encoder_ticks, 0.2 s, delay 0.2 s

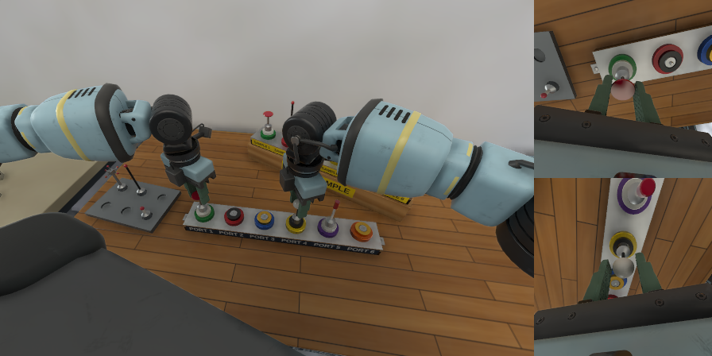R joints 113 -5 -95 72 -87 86 -54, 478 93 113, 0 -1 -100, -76 -66 1, 36. L joints 111 69 -94 120 89 -86 42, 411 330 108, -1 -2 -100, -16 -99 2, 31. Torso joints 452. Base. Head 24 45. Camera 161 33 519, 65 29 -71, 41 -91 0
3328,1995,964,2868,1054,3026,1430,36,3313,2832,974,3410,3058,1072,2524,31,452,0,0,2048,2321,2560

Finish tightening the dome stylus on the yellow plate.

3320,1992,971,2863,1046,3034,848,36,3320,2833,963,3415,3048,1075,1953,26,453,0,0,2048,2320,2561
